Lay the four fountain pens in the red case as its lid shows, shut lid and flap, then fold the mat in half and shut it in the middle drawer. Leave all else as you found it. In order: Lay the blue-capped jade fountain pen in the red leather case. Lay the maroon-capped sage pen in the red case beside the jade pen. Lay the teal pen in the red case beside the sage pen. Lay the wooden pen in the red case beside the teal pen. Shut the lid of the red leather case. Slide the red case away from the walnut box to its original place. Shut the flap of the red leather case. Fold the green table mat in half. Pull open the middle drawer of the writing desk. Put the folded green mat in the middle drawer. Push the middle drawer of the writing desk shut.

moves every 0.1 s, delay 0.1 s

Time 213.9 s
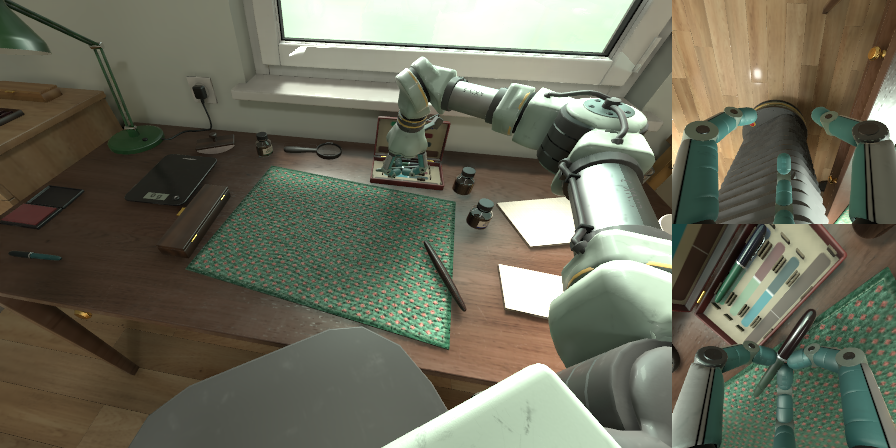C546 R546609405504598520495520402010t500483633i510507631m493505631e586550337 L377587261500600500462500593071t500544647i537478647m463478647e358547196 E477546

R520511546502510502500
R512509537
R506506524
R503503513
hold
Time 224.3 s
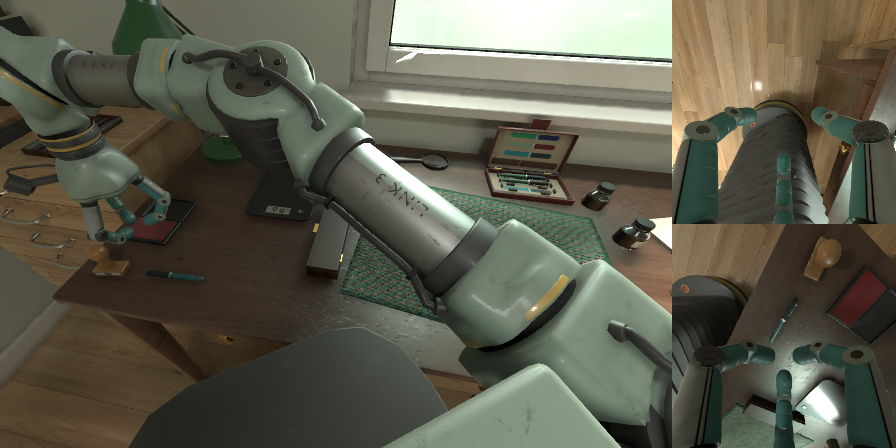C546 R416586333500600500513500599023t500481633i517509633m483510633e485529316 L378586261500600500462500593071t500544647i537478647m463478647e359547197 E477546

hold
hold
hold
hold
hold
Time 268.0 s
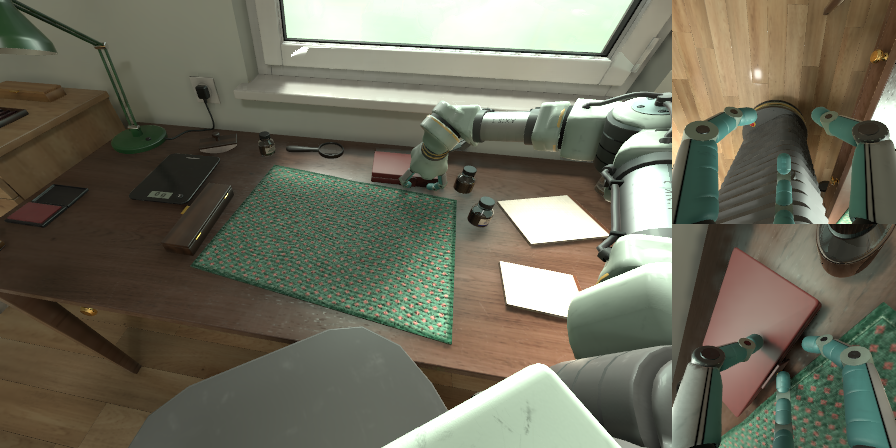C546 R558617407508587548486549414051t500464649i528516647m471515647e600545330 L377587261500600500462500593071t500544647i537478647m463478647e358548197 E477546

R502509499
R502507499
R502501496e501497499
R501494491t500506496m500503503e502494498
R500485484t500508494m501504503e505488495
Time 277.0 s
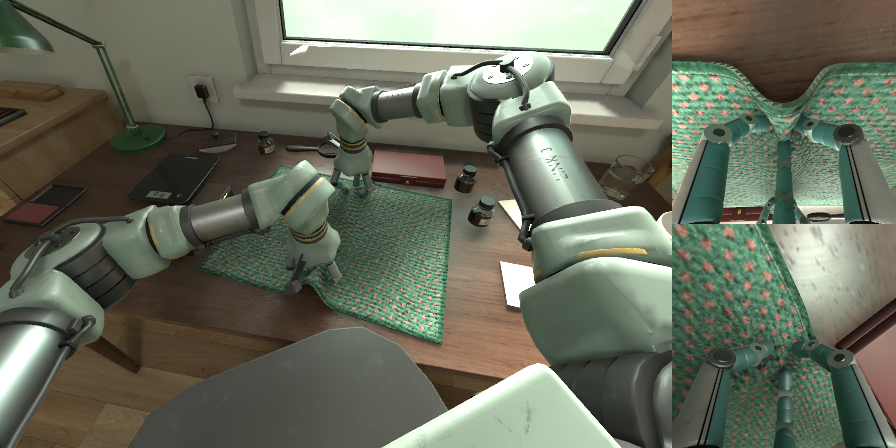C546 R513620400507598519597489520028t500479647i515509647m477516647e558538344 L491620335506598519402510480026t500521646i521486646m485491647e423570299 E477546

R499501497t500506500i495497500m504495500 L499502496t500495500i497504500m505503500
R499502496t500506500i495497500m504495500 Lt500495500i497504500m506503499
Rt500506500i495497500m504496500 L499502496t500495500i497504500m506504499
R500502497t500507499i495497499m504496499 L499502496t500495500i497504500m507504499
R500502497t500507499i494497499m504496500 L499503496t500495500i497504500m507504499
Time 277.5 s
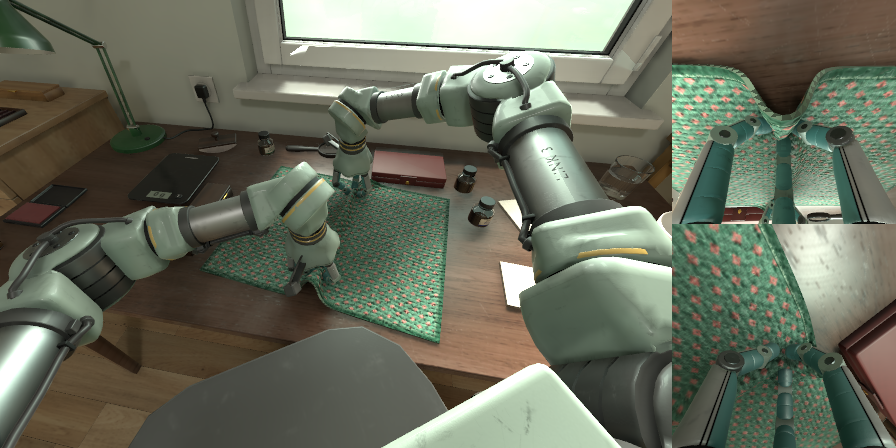C546 R512620399507598519597489520013t500487647i508505647m482512647e558538344 L491620334506598519402510480016t500514647i517488647m488493648e422570299 E477546

Rt500506499i495497499m504496500 L499503496t500495500i497504500m508505498
R500501497t500502500i495497500 L499503496t500495500i497504500m503502498
Ri495497500m504496500 L499503495t500494500i497504500
R500501498t500499500m504496500 Lt500498500i497505500
R500500498m502497500 L499501497t500500499i496505500
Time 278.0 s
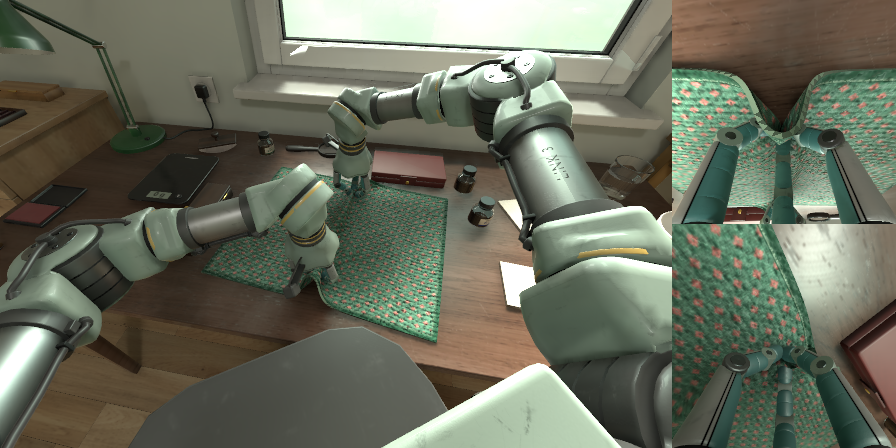C546 R512620398507598519597489520005t500490647i504502648m486510647e558538344 L491620334506598519402510480009t500508647i512490647m489492649e422570299 E477546

R500491498t500513494i484491489m513491492 L499492497i496505500m503503498
R500479499499500500500t500524486i472485476m526484481 L499479498t500494498i495506497m510506495
R499462499498500501500t500531479i465480463m534480470 L499464499498500501500t500482490i482513486m523514484
R499449498496500502500 L500450499496500502500t500473483i471518474m533519472
R500439498493500503500 L501440499493500503500t500471479i467520469m536521466
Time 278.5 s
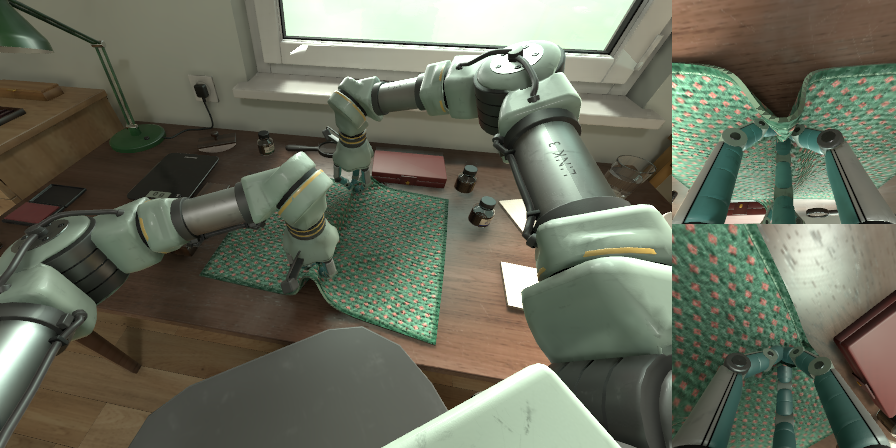C546 R512612398506598517597490520001t500492646i502501647m488508646e559533342 L491612333506598517402509480004t500507646i510493646m491494647e422564299 E477546

R501434499491501503500 L500434500491501503500t500472480i468520470m535521467
R504431499491505504500 L495431503491505503500
R508430498493510504500 L488430507493510503500i468520471
R516431495497518503500m533480471 L478432513497518503500
R524433492502525503500 L470434520501525503500
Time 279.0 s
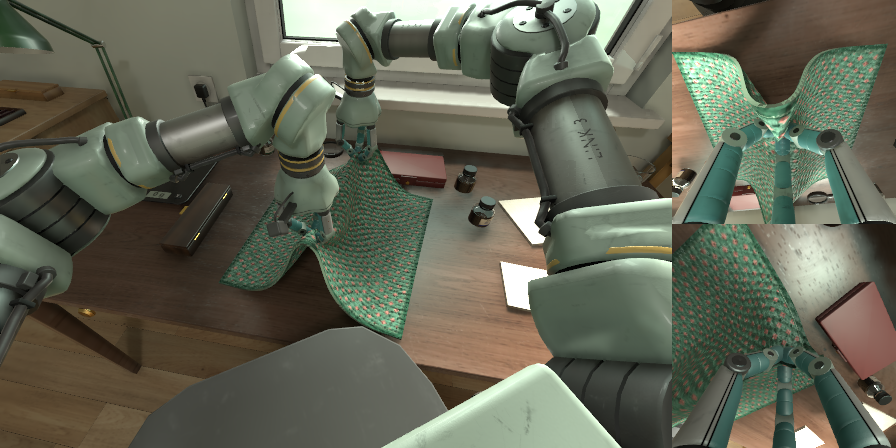C546 R514586397502600507599497513001t500492646i502501647m488508646e559521339 L488586335502600507401503488003t500506646i510493646m492493647e425542300 E477546

R528440489506531503500 L465441526506531503500
R529448485509534503500 L463448531509534503500
R527456482510534503500 L464455535511535503500
R525460480511534503500 L466460538512534504500
R521464479512534504500 L469464541513534505500
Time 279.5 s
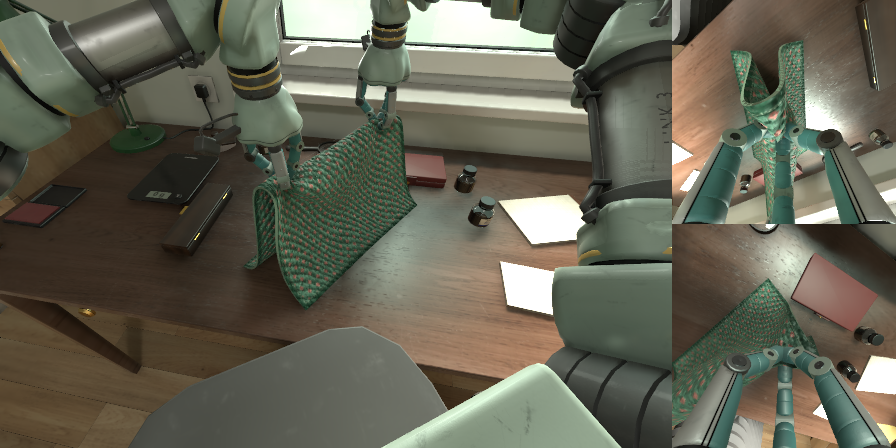C546 R525566393503599517595502470001t500492646i502501647m488509646e572509331 L475566348503599516405498531003t500506646i509492646m492494647e420525295 E477546

R518467478514533505500 L473467544514533506500
R514472479516532506500 L476472548516532506500
R511477481517531507500 L479477551518531507500
R507483484519530508500m532479472 L483483554520530508500
R503488487520529509500e517495488 L485488557522529509500
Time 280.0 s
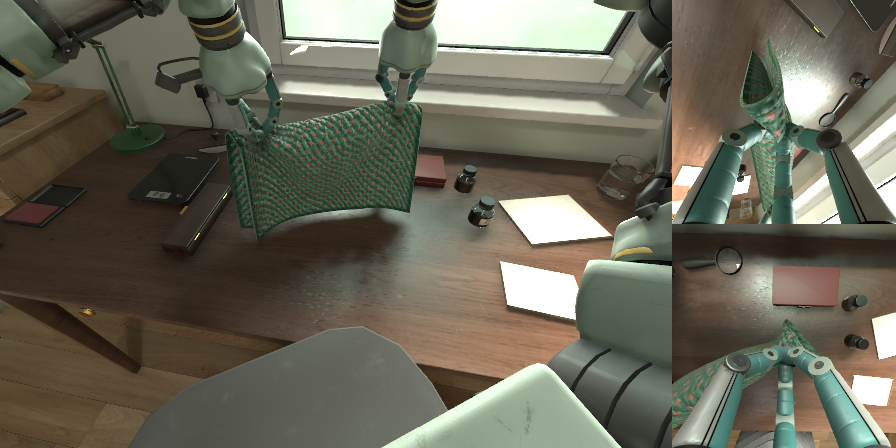C546 R531556386506593535573520435001t500492646i502501647m488509646e584504323 L466556368507594535427481566003t500506646i509492646m492494647e420520294 E477546

R500493489522527510500 L489493558523527510500
R497497491523525510500 L491497559524525511500
R495499493522522510500 L494500555523522511500
R494500495520519510500 L496501548521519510500
R495499496514513508500 L498501533515513507500
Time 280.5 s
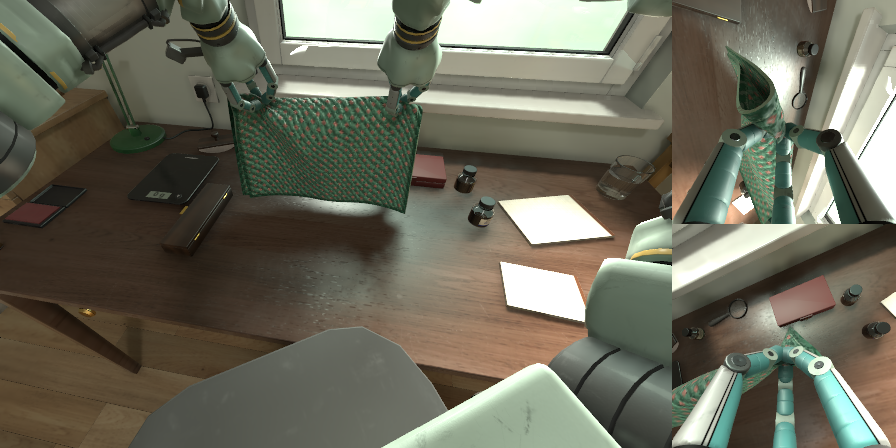C546 R530554384511580559545549425000t500492646i502501647m489509646e588504320 L463555391510581558456452576003t500506646i509492646m492494647e425526297 E477546

hold
hold
hold
hold
hold
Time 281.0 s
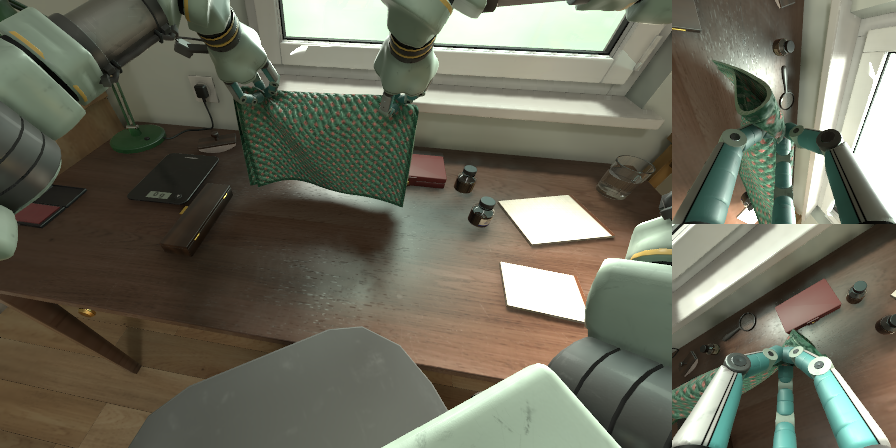C546 R529554384511576564538556426000t500492646i502501647m489509646e588504320 L463555396512577563463445574003t500506646i509492646m491494647e426528298 E477546

hold
hold
L499499498
hold
hold
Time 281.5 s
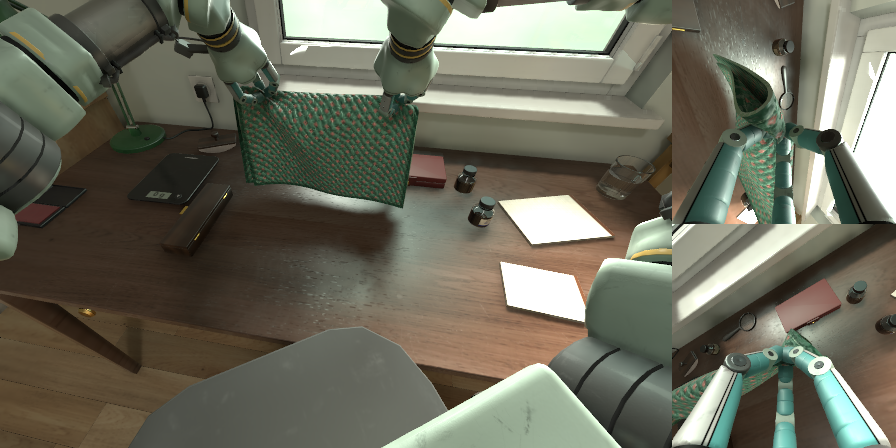C546 R529554384511576564538556426000t500492646i502501647m489509646e588504320 L463555397512577563463445574003t500506646i509492646m491494647e426528298 E477546

hold
R499508489498500500500 L497509488498499501500e492509499
R496518478495500500500 L495519477496499501500
R494530465492500501500 L492531465493500501500
R491538457490500501500 L489538457491500501500
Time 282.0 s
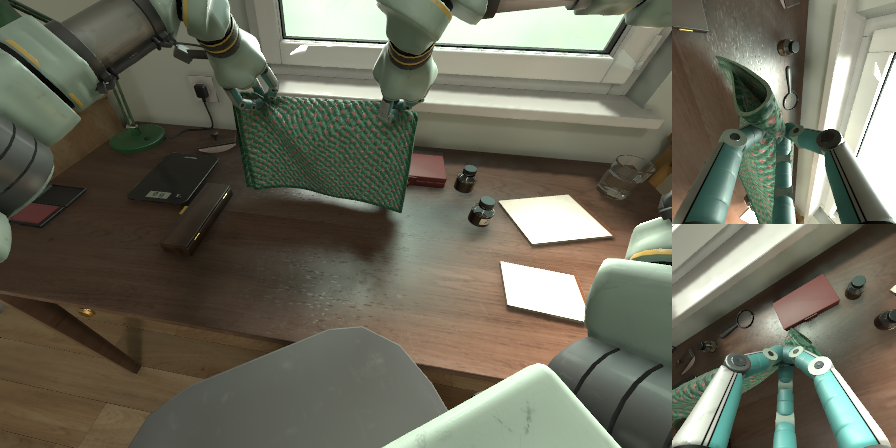C546 R528558379511578561538554425000t500492646i502501647m489509646e588505321 L462559392511579561463446576003t500506646i509492646m492494647e420531297 E477546

R491543453489500501500 L488544452489500502500
R491546451487500501500 L489546450488499502500
R492547451486500502500 L489548450486499502500
R492547451485500502500 L489548450485499502500
R492548451484500502500 L490548451484500503500
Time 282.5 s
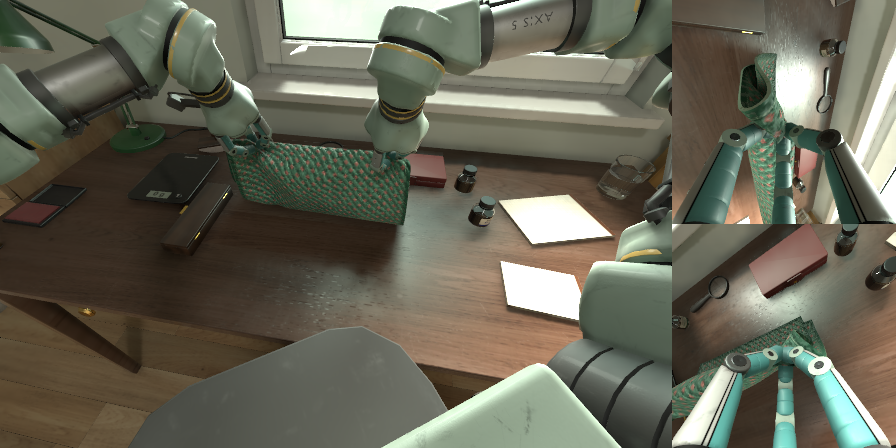C546 R525576361509587548537542417000t500492646i502501647m489509646e588511325 L458576374509587548464458583003t500506646i509492646m491494647e407536293 E477546

R492547451484500502500e493520515 L490549451484500503500
R492547451483500503500 L490548451483500503500
R492547452482500503500 L490548451483499503500
R493545452482500503500 L490546451482499503500
R493543452481500502500 L491544451482499503500
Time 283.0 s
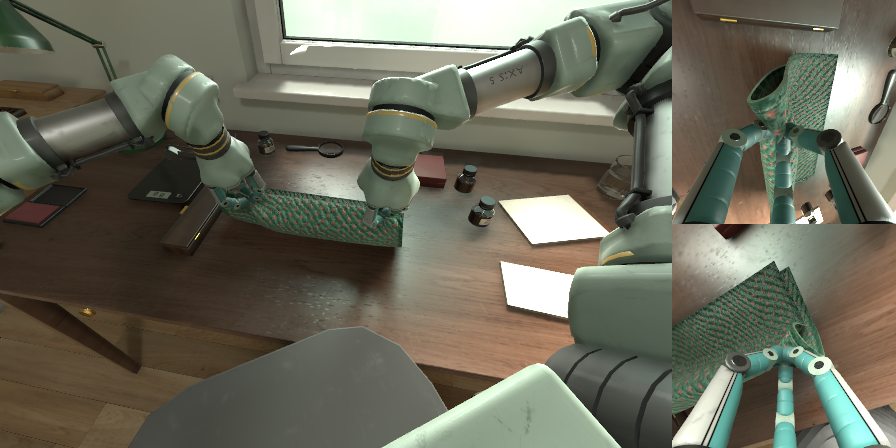C546 R521595343505596529535525410000t500492646i502501647m489509646e585520331 L454595356505596528466475590003t500506646i509492646m491494647e400543290 E477546

R493540452481500502500 L491541452481500503500
R493537453480500503500 L491537453481500504500
R494534454480500503500 L491534454481500504500
R494531455480500503500 L492532455481500504500
R495527459482500503500 L492528458482499503500
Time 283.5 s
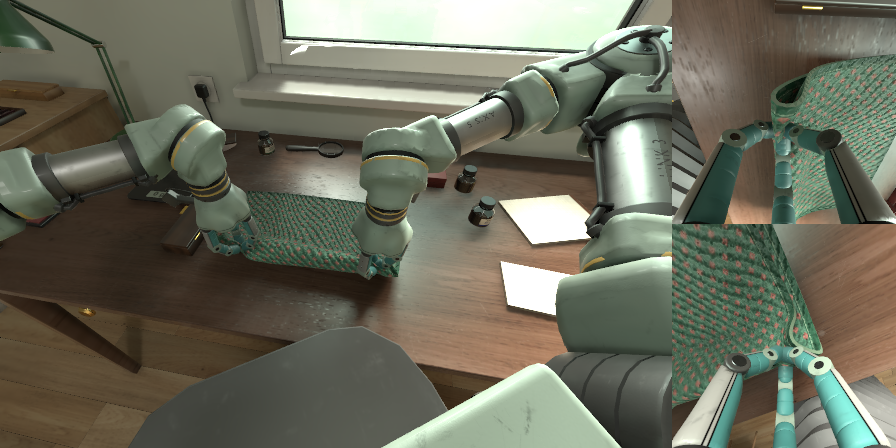C546 R518610325501600504535504406000t500492646i502501647m489509646e583531336 L451610338501600504466496594003t500506646i509492646m491494647e397548289 E477546

R495523464484500502500 L493523464485499503500
R497515475 L495515475489499502500
L497508485
R500502493497500500500 L498503492497500501500
hold
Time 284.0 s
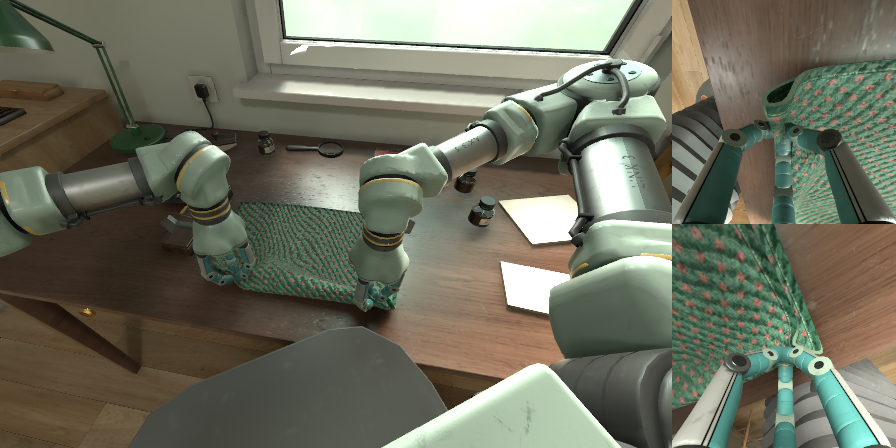C546 R517616316499600491535492407000t500492646i502501647m489509646e582538337 L450616329499600491466508594003t500506646i509492646m491494647e397550289 E477546

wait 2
Rt500528480i466481465m531480473 Lt500474481m534521468
Rt500517487i477487478m522485482 Lt500485488i479515482m524515479
Rt500495497i502502495m502496496 Lt500507498i499503496m502502495
Rt500484500i521513500m487505501 Lt500522501i515494501m485492500
Rt500480501i524516501m483507502 Lt500524502i518491502m482489501
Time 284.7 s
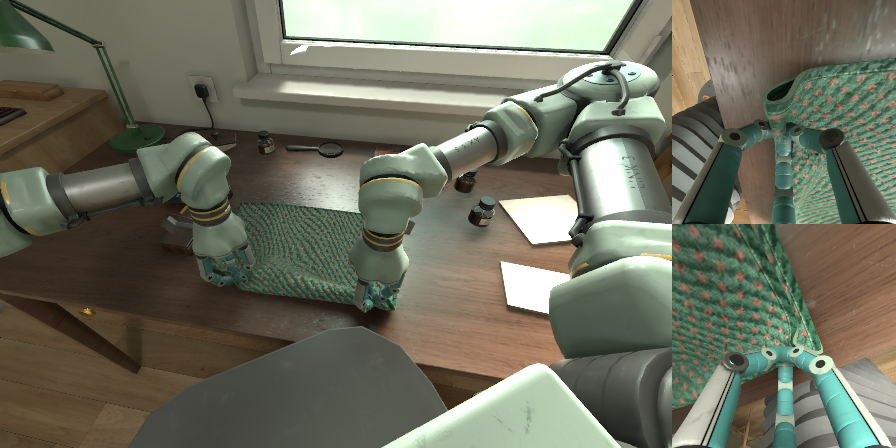C546 R517616316499600491534492407004t500488645i504500644m488508644e583538337 L449616329499600490466509594006t500511644i510493644m490495645e397550289 E477546

Ri525517502m483508502 Lt500520502i519490503m482489502
Ri516510500m492504501 Lt500507501i508496501
Ri504502500m499501500 Lt500499500i502499500m494497500
R500497499i498499500 L500497499t500498500
R500486499i496498501e500489498 L500487499
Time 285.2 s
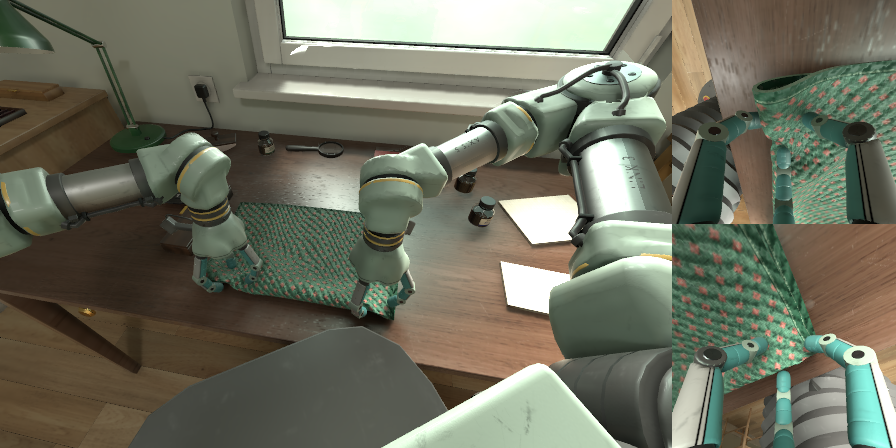C546 R517616316499600490535491407048t500470646i529517646m472516647e583538337 L449616328498600490466509594048t500531647i527484647m471483647e397550289 E477546

R500472500501500500500 L500472500501500500500t500497499i496502499m503502499
R500453503504500500500i499499500 L501453503504500499500t500494498i492505497m508505498
R500440506507500499500 L501440506507500499500t500499500i499501500m501501500
R500440508508500499500 L501440508508500499500t500502501i502499501m500500501e499468495
R500449507508500498500 L502448507507500499500
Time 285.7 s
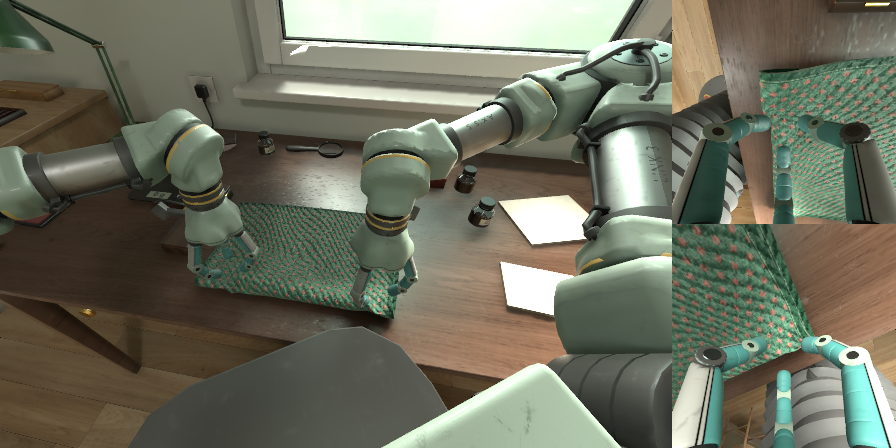C546 R517603317499600494535495406045t500470646i526515646m473515647e584527334 L450603330499600495466505594039t500527646i523487646m475485646e396540287 E477546

R500467504 L501467504505500499500
R500482502 L500482502t500501500i501499500
hold
hold
L500498499
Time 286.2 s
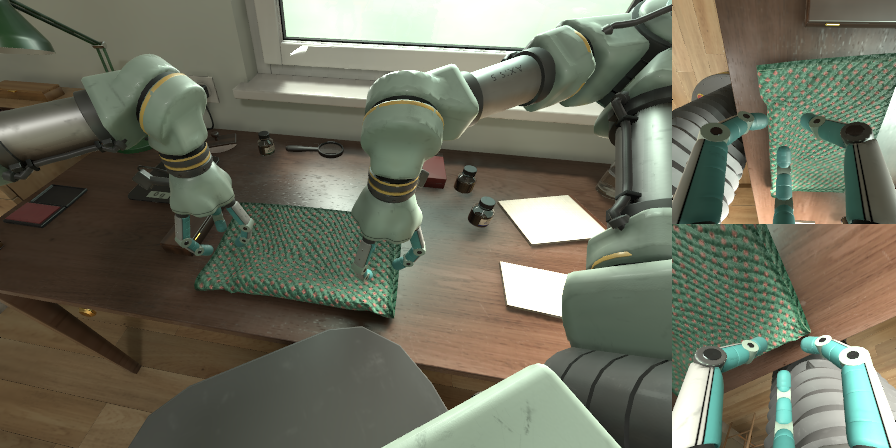C546 R517592319501600500535500406045t500470646i526515646m473515647e585522332 L450592332500600500466500594044t500530647i526485647m474484647e396536287 E477546

hold
hold
B497503497
B491508492
B484515485
B477521479
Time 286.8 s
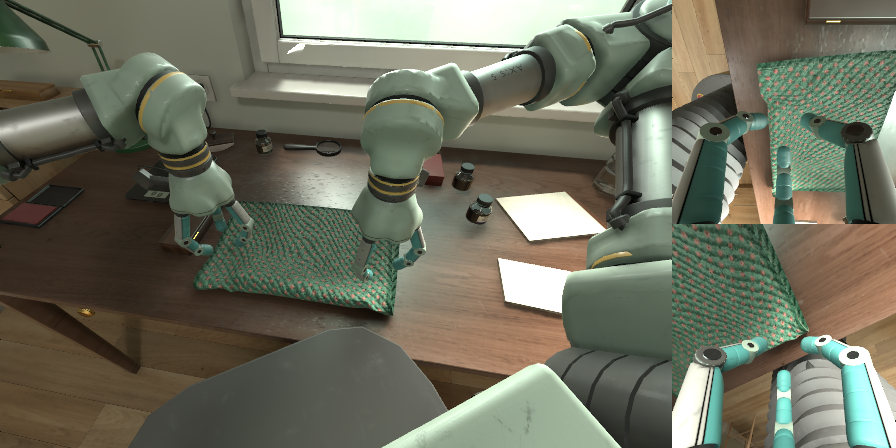C547 R517592318501600500535499406045t500470646i526515646m473515647e584521330 L450592331500600500466500594044t500530647i526485647m474484647e396536285 E477546

B471527473
B465532468
B461536464
B457540460
B453544456
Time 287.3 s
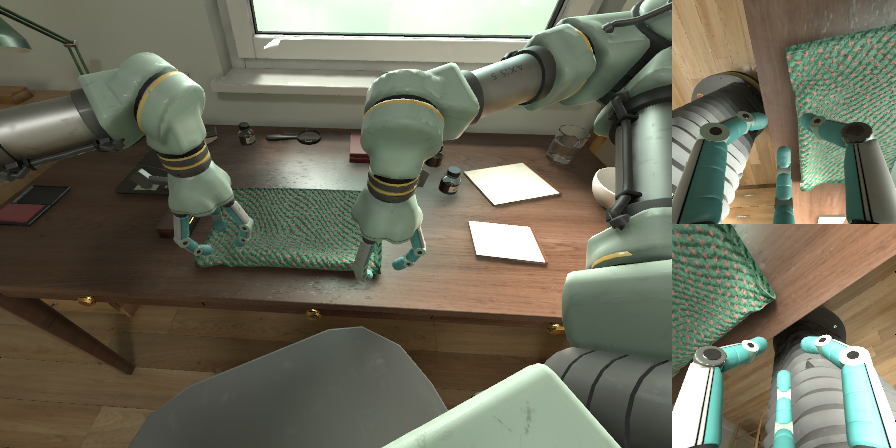C546 R517592319501600500535500406045t500470646i526515646m473515647e584521332 L450592332500600500466500594044t500530647i526485647m474484647e396536286 E477546

B450548453
B448550451
B447551450
B447552449
B447552449
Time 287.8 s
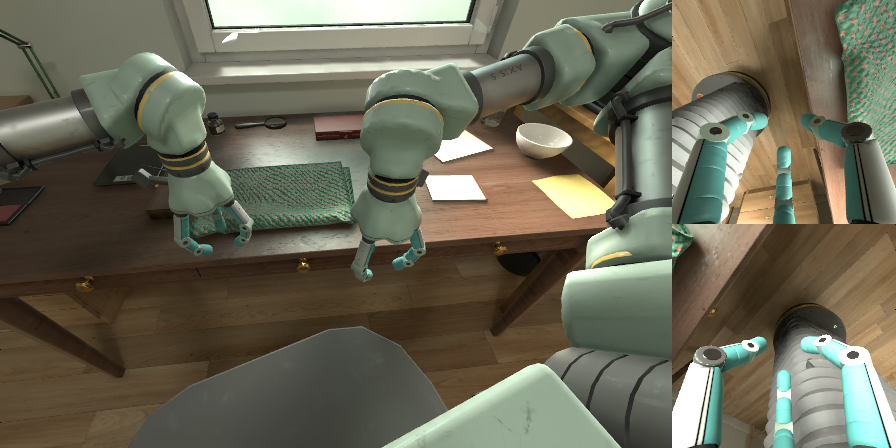C546 R517592319501600500535500406045t500470646i526515646m473515647e584522332 L450592332500600500466500594044t500530647i526485647m474484647e396536287 E477546

B448550451
B450547453
B453545456
B457541459
B461537463
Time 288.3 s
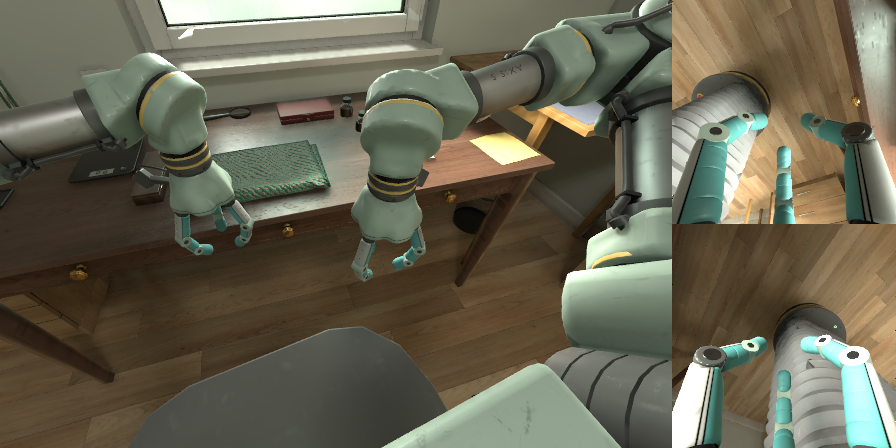C546 R517592320501600500535500406045t500470646i526515646m473515647e584522333 L450592332500600500466500594044t500530647i526485647m474484647e396536288 E477546

B466532468
B471527474
B477520479
B484514485
B491508491
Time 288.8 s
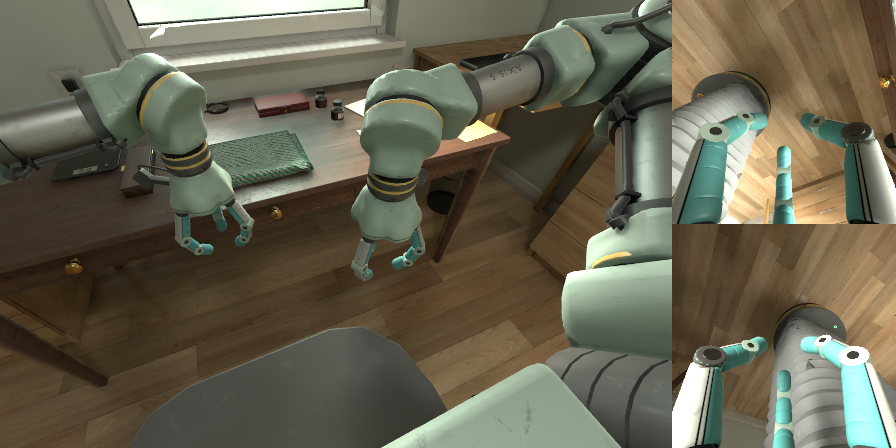C546 R517592320501600500535500406045t500470646i526515646m473515647e585522333 L450592333500600500466500594044t500530647i526485647m474484647e397536288 E477546

hold
hold
hold
hold
hold
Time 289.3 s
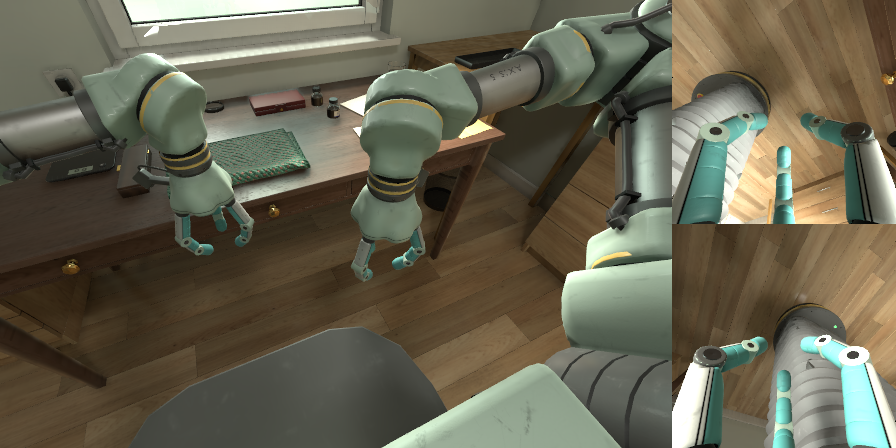C546 R517592319501600500535500406045t500470646i526515646m473515647e585522332 L450592332500600500466500594044t500530647i526485647m474484647e396536286 E477546

hold
hold
hold
R495505511501499506500t500498500i501501500m499501500
R490512524502497512500
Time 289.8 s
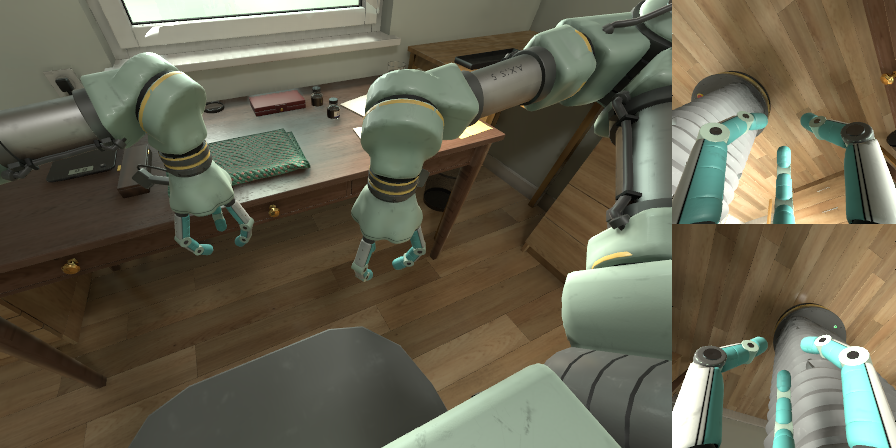C546 R517592320500600500535500406045t500470646i526515646m473515647e585522332 L450592332500600500466500594044t500530647i526485647m474484647e396536287 E477546

R484522542504495520500
R480529556506493526500
R477534565507492530500
R475536569509492532500e531553492
R474537570510492533500e523550493
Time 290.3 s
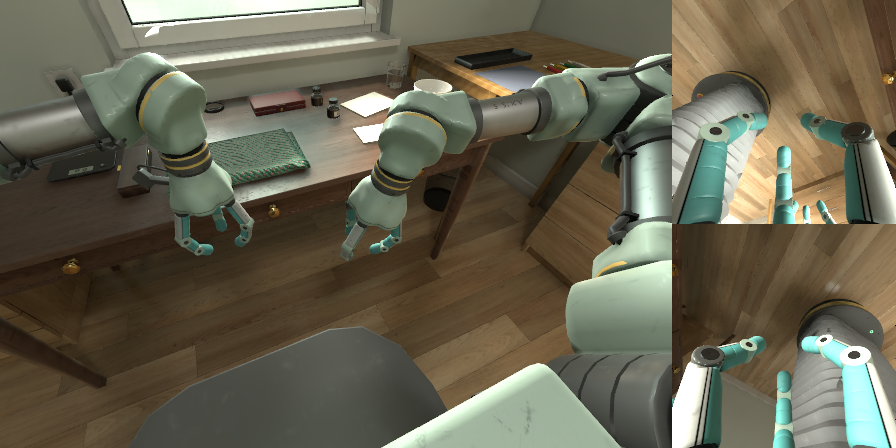C546 R508603340467594504540518410048t500468646i527516646m472516647e597539330 L450592332500600500466500594044t500530647i526485647m474484647e396536287 E477546

R474538570511493534500e513550496
R473538570511494533500e505549499
R472538569512497532500e493552504
R469538566512503530500e483552508
R465537560511508527500
